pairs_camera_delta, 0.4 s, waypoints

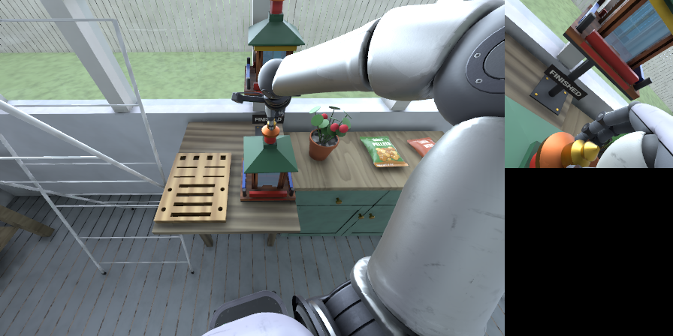R 59 -134 555, -1 64 77, 27 -74 61, 18, tips 11 24 104, 20 55 105, 5 53 105, -8 35 48. Base. Head -15 51. Camera 1439, 0 -63 -78

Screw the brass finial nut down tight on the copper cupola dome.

position x=-2 y=-1 z=-1 rotation rx=+0.3 ry=+33.1 rz=+40.1 grip=-15 thumb thumb_x=+5 thumb_y=+11 thumb_z=-3 index index_x=-1 index_y=-6 index_z=-1 middle middle_x=+0 middle_y=-4 middle_z=-1 ring ring_x=+0 ring_y=+0 ring_z=+0 | base forward=+0 left=+0 turn_left=+0.0
